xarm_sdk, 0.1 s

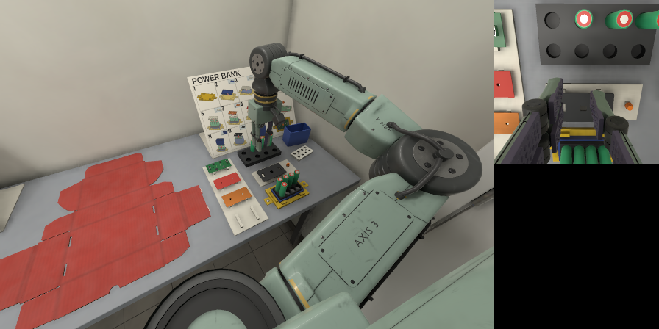R 646 -256 115, 0 0 -100, 9 -100 0, 26. Base. Head -22 46. Camera 231 -31 489, 65 -26 -72, -38 -93 0
arm.set_servo_cartesian([645.7, -255.7, 114.6, -179.9, 0.3, 5.2])
arm.set_gripper_position(187)
base.move(0.0, 0.0, 0.0)
head.move(-22.3, 45.8)

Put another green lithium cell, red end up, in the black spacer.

arm.set_servo_cartesian([693.2, -255.7, 111.6, -180.2, -0.3, 5.2])
base.move(-0.1, -0.1, 0.0)
head.move(-22.2, 45.8)
